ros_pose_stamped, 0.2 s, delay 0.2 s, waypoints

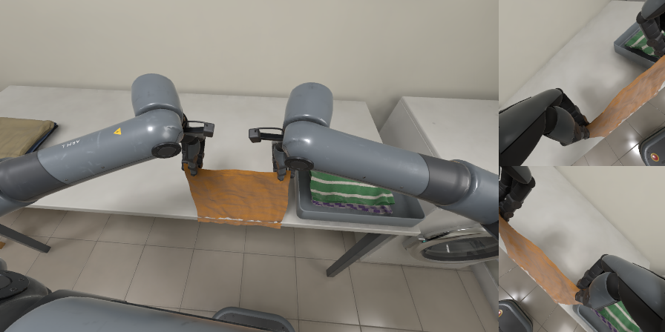R 454 -18 1028, -33 -7 -94, 92 18 -34, 0, tips 16 44 123, 24 54 126, 6 53 126, -13 47 121. L 439 198 1030, -35 1 -94, -94 -1 35, 0, tips 16 -39 124, 24 -51 125, 6 -50 125, -13 -48 121. Base. Head 9 52. Camera 125 11 1467, 61 9 -78, 15 -99 0
right_pose: {position: {x: 0.4538, y: -0.0181, z: 1.0278}, orientation: {x: -0.625, y: -0.761, z: 0.134, w: 0.110}}
right_gripper: {position: 0.0000}
right_thumb: {thumb_x: 0.0164, thumb_y: 0.0443, thumb_z: 0.1228}
right_index: {index_x: 0.0241, index_y: 0.0544, index_z: 0.1260}
right_middle: {middle_x: 0.0056, middle_y: 0.0530, middle_z: 0.1261}
right_ring: {ring_x: -0.0126, ring_y: 0.0472, ring_z: 0.1211}
left_pose: {position: {x: 0.4392, y: 0.1980, z: 1.0302}, orientation: {x: 0.698, y: -0.694, z: -0.130, w: 0.121}}
left_gripper: {position: 0.0000}
left_thumb: {thumb_x: 0.0155, thumb_y: -0.0390, thumb_z: 0.1244}
left_index: {index_x: 0.0238, index_y: -0.0509, index_z: 0.1250}
left_middle: {middle_x: 0.0056, middle_y: -0.0502, middle_z: 0.1255}
left_ring: {ring_x: -0.0126, ring_y: -0.0477, ring_z: 0.1211}
base: {forward: 0.0000, left: 0.0000, turn_left: 0.000}
head: {pan: 0.150, tilt: 0.900}

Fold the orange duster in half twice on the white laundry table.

right_pose: {position: {x: 0.4721, y: -0.0172, z: 1.0253}, orientation: {x: -0.628, y: -0.765, z: 0.105, w: 0.090}}
right_thumb: {thumb_x: 0.0193, thumb_y: 0.0597, thumb_z: 0.1164}
right_index: {index_x: 0.0231, index_y: 0.0397, index_z: 0.1199}
right_middle: {middle_x: 0.0056, middle_y: 0.0457, middle_z: 0.1222}
right_ring: {ring_x: -0.0130, ring_y: 0.0471, ring_z: 0.1212}
left_pose: {position: {x: 0.4574, y: 0.1995, z: 1.0277}, orientation: {x: 0.702, y: -0.698, z: -0.102, w: 0.098}}
left_gripper: {position: 0.0009}
left_thumb: {thumb_x: 0.0194, thumb_y: -0.0617, thumb_z: 0.1159}
left_index: {index_x: 0.0229, index_y: -0.0372, index_z: 0.1204}
left_middle: {middle_x: 0.0056, middle_y: -0.0440, middle_z: 0.1217}
left_ring: {ring_x: -0.0131, ring_y: -0.0476, ring_z: 0.1211}
base: {forward: 0.0000, left: 0.0000, turn_left: -0.001}
